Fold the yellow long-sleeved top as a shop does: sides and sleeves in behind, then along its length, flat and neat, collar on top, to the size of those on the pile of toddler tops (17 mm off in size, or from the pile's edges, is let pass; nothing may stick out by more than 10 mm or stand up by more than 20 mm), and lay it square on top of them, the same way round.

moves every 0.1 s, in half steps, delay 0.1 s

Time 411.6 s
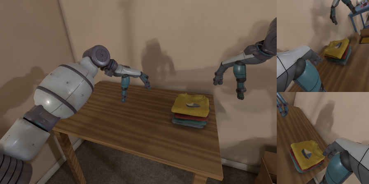C528 R589573384500600500482500598110t521493654i530623654m505623655e686546293 L492585404515598509416518449119t522514652i530370653m506370654e411580298

done
